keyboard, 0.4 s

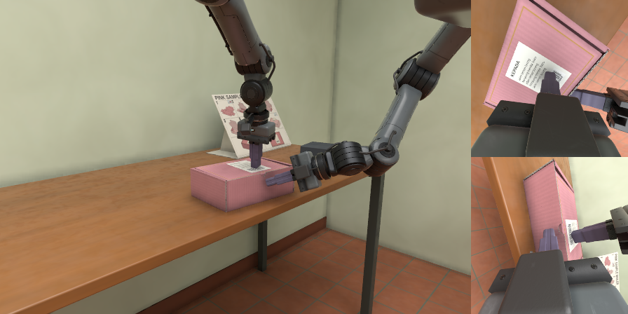R 96 266 888, -87 37 32, -27 -91 33, 0. L 57 230 956, 1 98 21, 85 10 -51, 0. Base. Camera 326, 0 22 98, 100 0 0

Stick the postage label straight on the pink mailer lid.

L> d4 r1 s5
